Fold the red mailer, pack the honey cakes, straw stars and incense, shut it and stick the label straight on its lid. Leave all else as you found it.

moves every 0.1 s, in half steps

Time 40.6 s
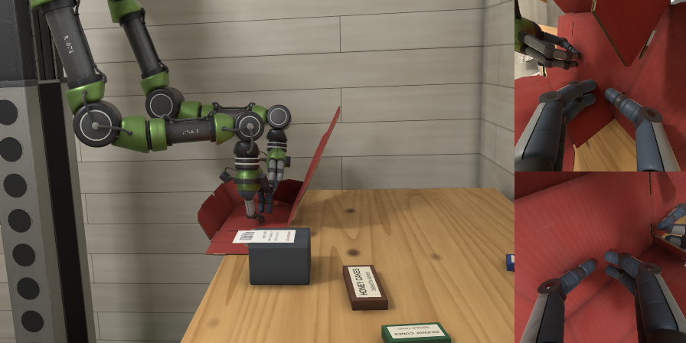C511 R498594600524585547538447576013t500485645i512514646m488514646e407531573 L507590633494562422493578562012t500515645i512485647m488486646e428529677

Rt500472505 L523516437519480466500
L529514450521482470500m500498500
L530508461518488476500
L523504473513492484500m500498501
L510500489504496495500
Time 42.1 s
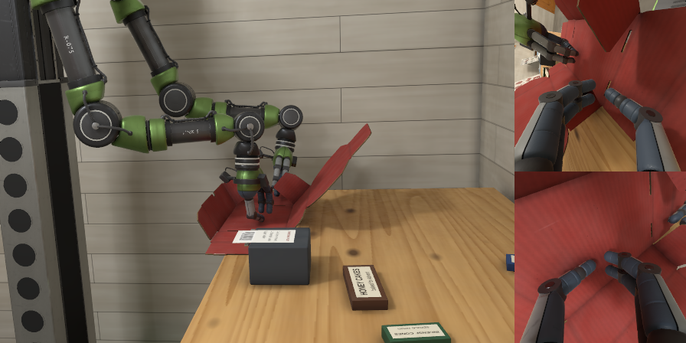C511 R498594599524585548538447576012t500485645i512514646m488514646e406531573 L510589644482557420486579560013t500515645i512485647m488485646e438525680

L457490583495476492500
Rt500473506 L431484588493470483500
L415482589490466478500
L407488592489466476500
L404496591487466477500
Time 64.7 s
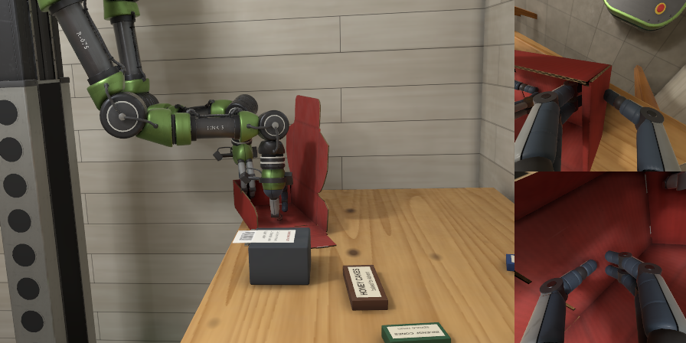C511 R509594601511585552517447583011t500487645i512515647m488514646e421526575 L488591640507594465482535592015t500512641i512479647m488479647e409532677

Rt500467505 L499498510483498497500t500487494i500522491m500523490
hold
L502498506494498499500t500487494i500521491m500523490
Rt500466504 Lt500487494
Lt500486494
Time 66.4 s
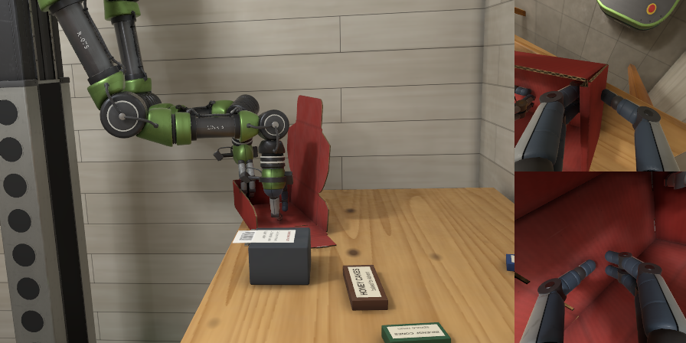C511 R509594602511585552517447583013t500485645i512515647m488514646e422526575 L488591641505597476482524595003t500508641i512488645m488488645e411532676

L504510495524502501500
L504516495517502501500
L503520498512502500500
L503524498507502500500
L503526498506502501500t500479488m500519491
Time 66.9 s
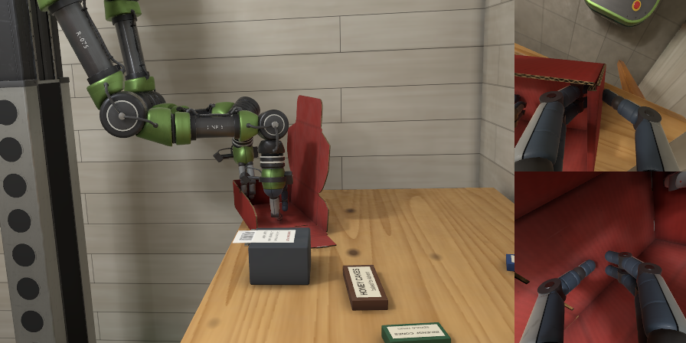C511 R509594602512585552517447583014t500484645i512515647m488514646e422526575 L488592640505599488483512598003t500509641i512489644m488489644e414531673

L504526499506500501500
Rt500469504 L504526499504500502500
Rt500469505
hold
hold
R497516495 L503518498
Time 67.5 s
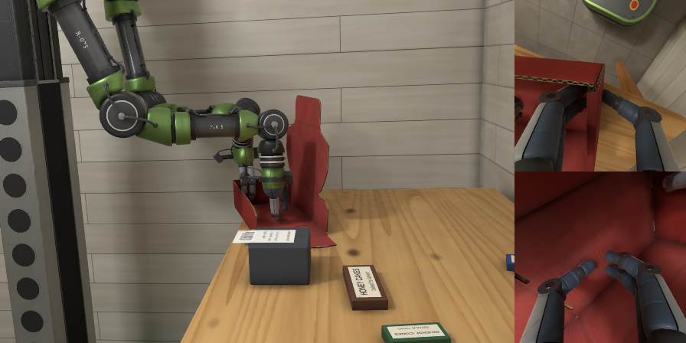C511 R509594602512585552517447583014t500484645i512515647m488514646e422526575 L488592640505599490483510598002t500508640i512488644m488489644e415531673

R496510493t500470504 L503514498499502498500
R494500494499502503500 L504506499499504498500
R491490494 L504500499499506498500
R485490495500506500500t500475503 L504496502500508500500
R479492497500510500500t500481503 L505494504503510501500
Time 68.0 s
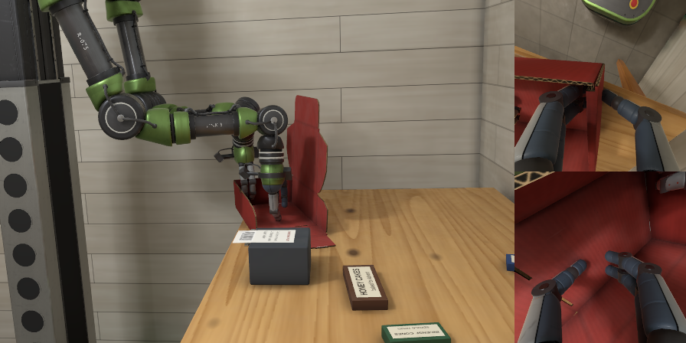C511 R508591601513585551519447583028t500470648i512515647m488514646e420527575 L488592640505599489487511599003t500508640i512488645m488489644e414532673

R473498499501514502500t500487502 L503494508504510502500
R469502501501516502500t500493501 L499496510505512504500
R469504504501518502500t500498500 L498496511505512504500
R469504504500518500500t500501500 L500498512505514504500
R469504504500518500500t500504500 L500498512504514502500
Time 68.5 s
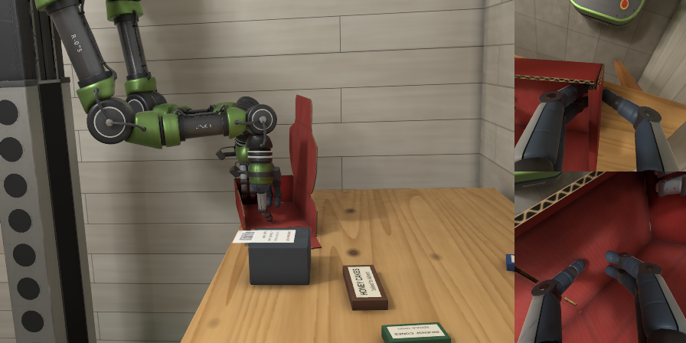C511 R503591602519585549529447580028t500469649i512515647m488514646e413529574 L489591643501600493496507600003t500508641i512488645m488489644e414531673

R471504503500516500500t500506499 L500500512504516502500
R472502504501516502500t500508498 L498500511503516501500
R474500505501516502500t500509498 L498500511503516501500
R474500505500516500500t500509498 L498500511500516500500
R476500504500516500500t500507498 L499500510500516500500
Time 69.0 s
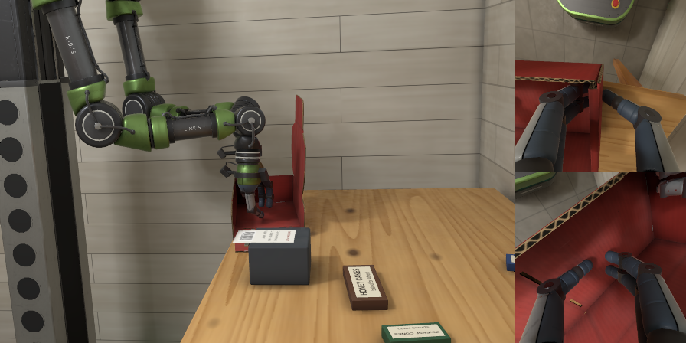C511 R498591602524585547538447576018t500480647i512515647m488514646e407531574 L489591645500600494506506600003t500508641i512488645m488489644e413532674

R481500503500512500500 L500500507500512500500
R487500502502508499500 L499500506500510500500
hold
R497500499500502500500
hold
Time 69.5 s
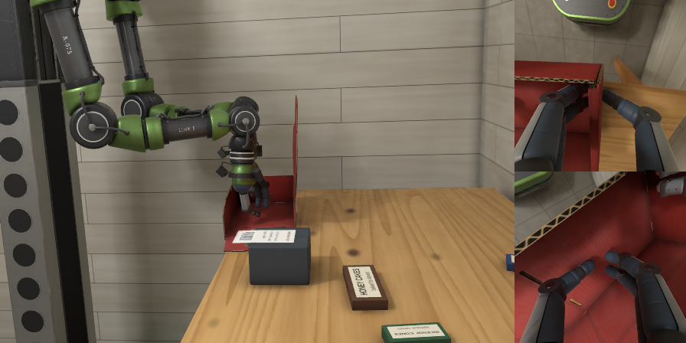C511 R496592603527585546543447573014t500484646i512515647m488514646e404531574 L489591646499600493512507599003t500508641i512488645m488489644e412532675

R497498499 L497500499502500499500
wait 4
L498498501
R497500499
hold
hold
hold
L498500501500498500500i500521490m500518492
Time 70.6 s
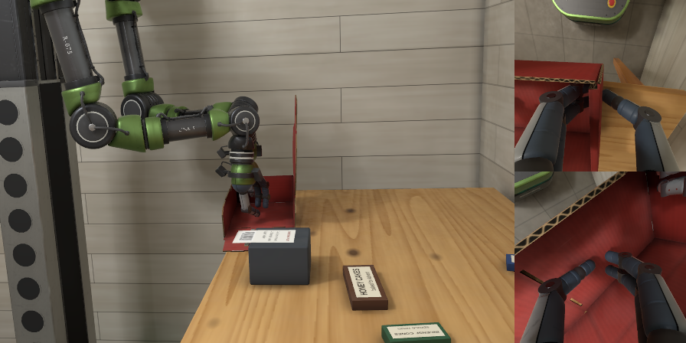C511 R496591602527585545543447573014t500484646i512515647m488514646e403531574 L489591646500600494512506599003t500508641i512488645m488489644e412532675

R498496501 L500500500503494501500
R498492501 L502500499504492499500t500485492i500515493m500513494
R498480501 L501500497504492499500t500495497i500505498m500505498
R496466498502500499500 L501500497503494501500t500501500i500499500m500499500
R489450490503502498500 L499500498503496501500t500501500i500498500m500499500
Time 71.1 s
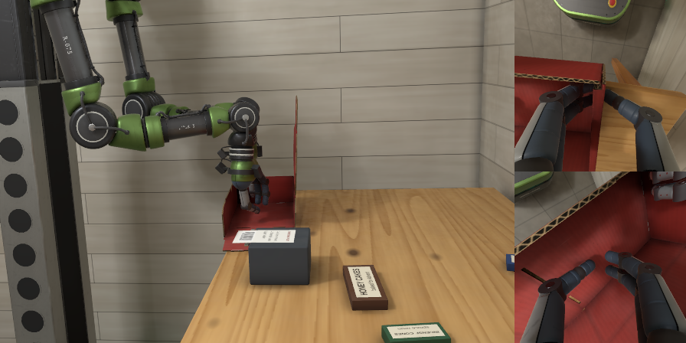C511 R496589603527585546543447573014t500484646i512515647m488514646e403531573 L489591646500600496507504600006t500510641i512487645m488488645e413532674

R481436479507506493500 Li500499500
R465430461514512488500 L497492499500498500500t500501500i500498500m500499500
R448430443521516484500 L497484499499500498500t500503500i500496500m500497500
R431438428525524479500 L498464501497502495500t500510502i500492501m500491501
R418450422523530477500 L498444501496506493500t500512503i500492501m500491501
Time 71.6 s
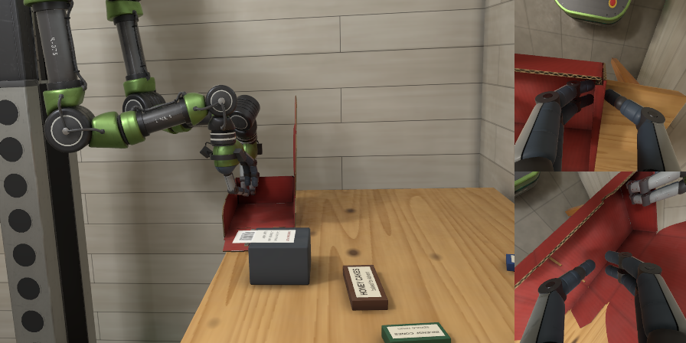C511 R488574593539577551544436563014t500484646i512515647m488514646e388532571 L489589646501600496507504600015t500515642i512482645m488483645e413532674

R405472424521538477500 L497424499492508488500t500509503
R397494431516544477500 L497414499487506484500t500504502i500499501m500498501
R399526444509546477500 L498420494480496480500t500496499i500505499m500505499
R407554453503544479500 L501434487471484478500t500498501i500502501m500502501
R427580462500536481500 L503458479463466476500t500497499i500503499m500502499
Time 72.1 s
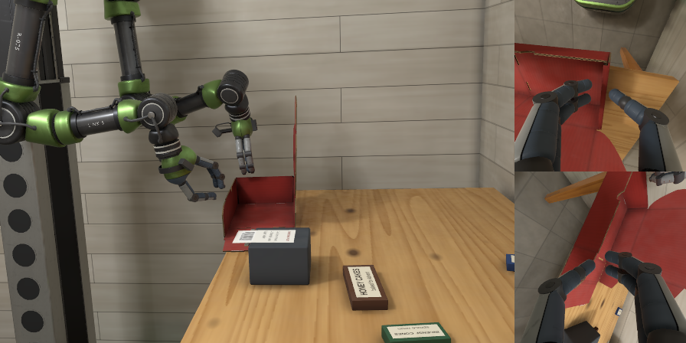C511 R468575579566562542548422541014t500484646i512515647m488514646e354526576 L490572644513598484508515599023t500521644i512480646m488480646e407532677

R449592466499528484500 L506478472456450481500t500488496i500510497m500509497
R472586475498520487500 L509490466454440485500t500497500i500504500m500504500
R485568484499512491500 L514494462455434489500t500499502i500502501
R493542490499506496500 L524498460459430496500t500502503m500500502
R497520495 L534502456464430500500t500495499i500504499m500503499
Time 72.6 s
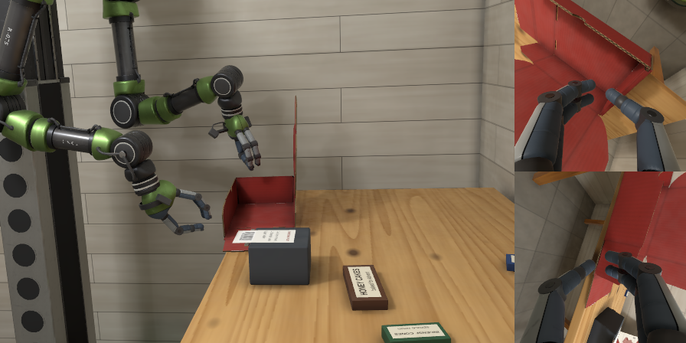C511 R461591573576556532546418534014t500484646i512515647m488514646e346522581 L493569637536586465470546583015t500517645i512485646m488484646e403532680

L546504453466430503500t500499500i500501500m500501500
L552508452468432502500t500493497i500505498m500505498
R500500500 L551514454472438501500t500502501i500499501m500500501
L546524460477446498500
L533542471482462498500
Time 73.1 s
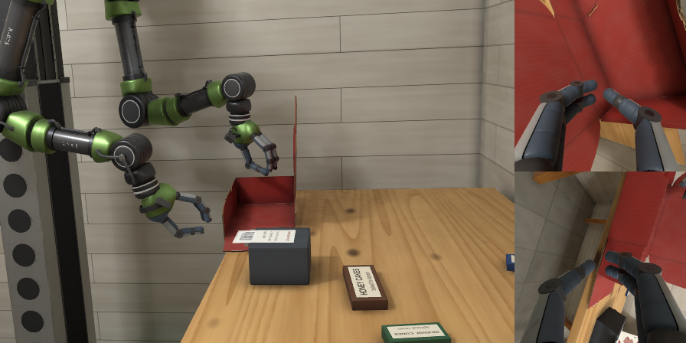C511 R461592573576556532546418534014t500484646i512515647m488514646e346522581 L504572626552579468436561547010t500514645i512487646m488486646e411532676

L521560481488476496500
L509574492493488497500i500499500
L502580499
L498576501
L497566502
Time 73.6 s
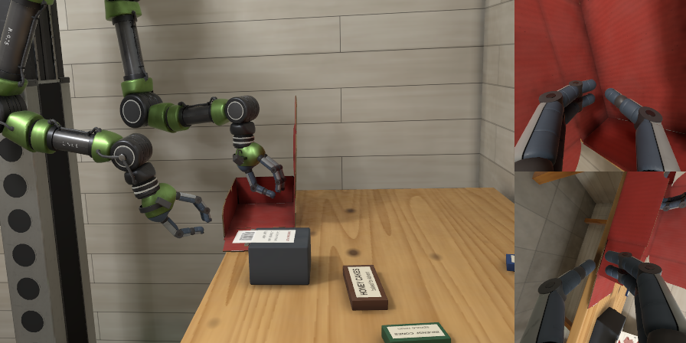C511 R461592573576556532546418534014t500484646i512515647m488514646e346522581 L507585624557577470433564536013t500515645i512486647m488486646e411532675

L497550499
L497536499
L497522499
L498514501
hold
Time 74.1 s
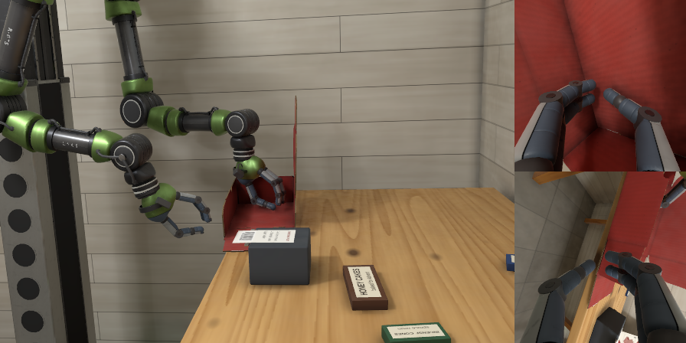C511 R461592573576556532546418534014t500484646i512515647m488514646e346522581 L507595624557576470433564536010t500513644i512485646m488486646e412532675

Lt500504502
Lt500505502
Lt500506503
Lt500507503
Lt500508503
Lt500509503
hold
Lt500510503
R503500501 Lt500510503
Lt500511503
Lt500511504
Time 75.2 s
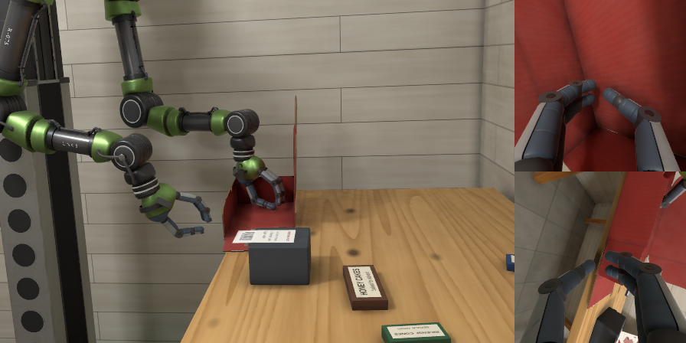C511 R461592573577556532546418534014t500484646i512515647m488514646e346522581 L507594624557576469433565536010t500513644i512485646m488486646e412532675

Lt500512504
hold
R503500501 L498510501
R507500500500502500500 L498512501t500512504
R516500499502502499500 Lt500513504
R527500497504504499500 L500514500
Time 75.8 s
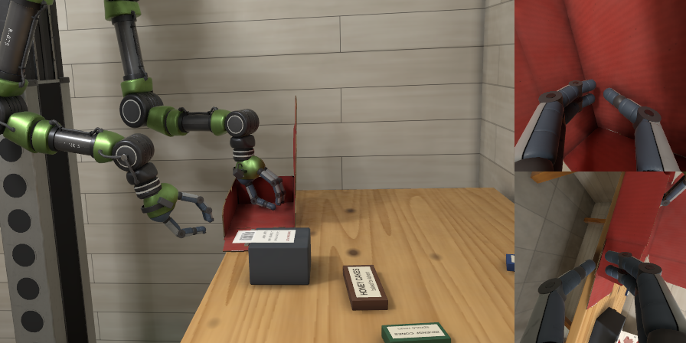C511 R463592573577556531546418533014t500484646i512515647m488514646e347522580 L507594624557576469433565536010t500513645i512485646m488486646e412532675

R536500493 L500516500t500514504
R544500490504504499500 Lt500515504
R552498488507502500500 Lt500516504
R562500488507502500500
R568500494509498503500 Lt500517504
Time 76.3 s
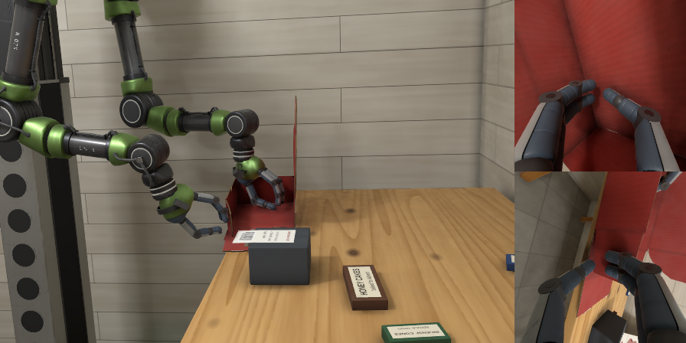C511 R473592571578554532546416528013t500484646i512515647m488514646e356526579 L507595624557576469433565536010t500513644i512485646m488486646e412532675

R573500505512494507500 Lt500518505
R572498522514488510500 Lt500519505
R565498541514482510500
R552500557512470511500 Lt500520505
R535500568509458511500
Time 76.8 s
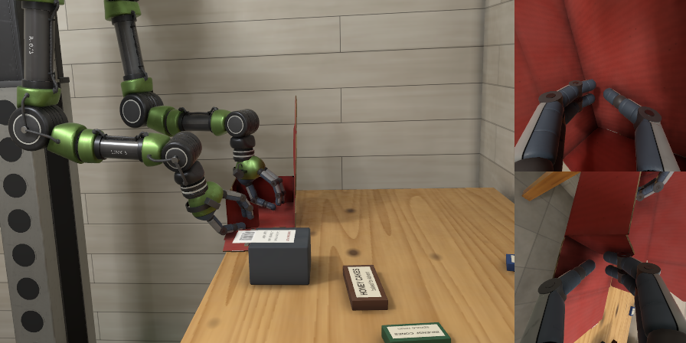C511 R487592578569555548548417527012t500484646i512513646m488514646e372531574 L507594624557576470433565536010t500513644i512485646m488486646e412532675

R520500571505446508500 Lt500521505
R507500569502436503500i500503501
R496500563499428498500 Lt500522505
R487500554497424495500
R481500544496424493500 Lt500522505
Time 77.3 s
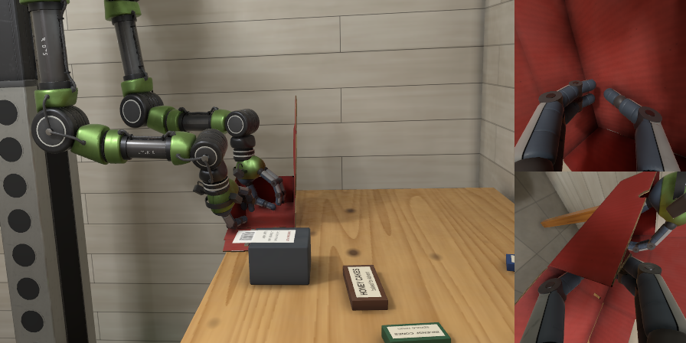C511 R487592592541556572533417545013t500484646i512515647m488514646e386532571 L507594624557576470433565536011t500514645i512485646m488486646e412532675

R478500536497428492500 Lt500522505
R478500529497442492500 Lt500523505
R483500518498460494500
R493500507499484498500 Lt500523505
R502502496499512503500i500501500 Lt500524505
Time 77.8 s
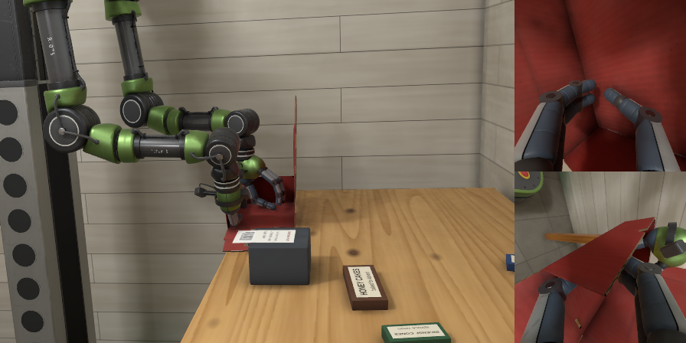C511 R483592597513556582509417555013t500484646i512515647m488514646e393532570 L507594624557576469433565536012t500514645i512485646m488486646e412532675

R512502485502540506500
R520500472503562508500
R522500461503572508500
R520500454503576508500i500499500 Lt500524506
R511500445503576505500 Lt500525506
